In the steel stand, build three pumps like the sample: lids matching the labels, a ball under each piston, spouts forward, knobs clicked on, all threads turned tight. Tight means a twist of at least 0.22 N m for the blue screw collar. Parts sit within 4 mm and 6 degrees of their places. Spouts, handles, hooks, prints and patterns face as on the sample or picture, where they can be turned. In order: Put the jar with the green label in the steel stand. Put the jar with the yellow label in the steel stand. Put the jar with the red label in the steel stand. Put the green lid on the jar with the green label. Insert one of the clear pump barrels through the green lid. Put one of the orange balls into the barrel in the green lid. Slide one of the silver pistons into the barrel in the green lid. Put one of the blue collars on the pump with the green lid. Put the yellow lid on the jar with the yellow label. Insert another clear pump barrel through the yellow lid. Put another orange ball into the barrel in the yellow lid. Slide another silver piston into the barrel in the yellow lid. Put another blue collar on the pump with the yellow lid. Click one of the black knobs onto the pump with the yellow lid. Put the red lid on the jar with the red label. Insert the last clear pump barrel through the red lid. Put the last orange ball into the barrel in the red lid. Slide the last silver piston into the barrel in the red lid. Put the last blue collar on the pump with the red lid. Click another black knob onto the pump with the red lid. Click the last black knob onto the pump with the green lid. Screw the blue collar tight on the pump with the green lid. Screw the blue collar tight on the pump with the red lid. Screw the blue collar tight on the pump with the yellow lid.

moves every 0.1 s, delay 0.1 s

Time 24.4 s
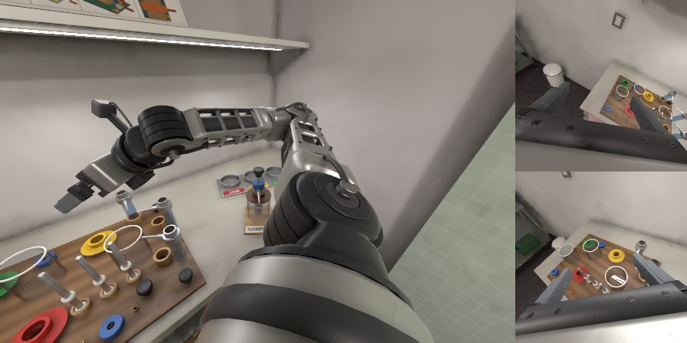C531 R421556318416554510512500599110e525536354 L383521202427554542550500587110e445517115 E428531

B503500492
B503500492
B503500492
B503500492
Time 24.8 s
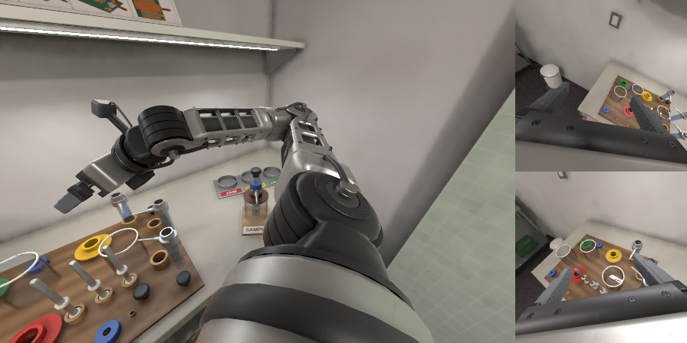C531 R421556318416554510512500599110e525536354 L383521202427554542550500587110e445517114 E428531

B503500491
B503500491
B503500491
B503500491
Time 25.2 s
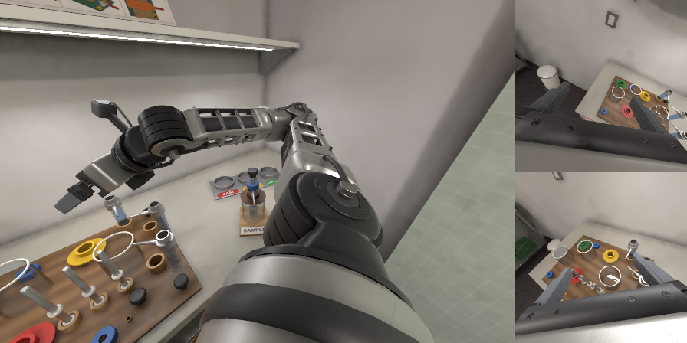C531 R421556318416554510512500599110e525536354 L383521202427554542550500587110e445517114 E428531

B504500491
B504500491
B503500491
B503500491
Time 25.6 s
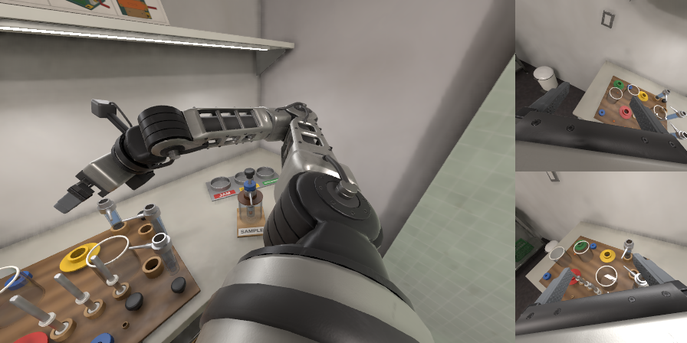C531 R421556318416554510512500599110e525536354 L383521202427554542550500587110e444517115 E428531

B503500492
B503500492
B503500492
B503500492
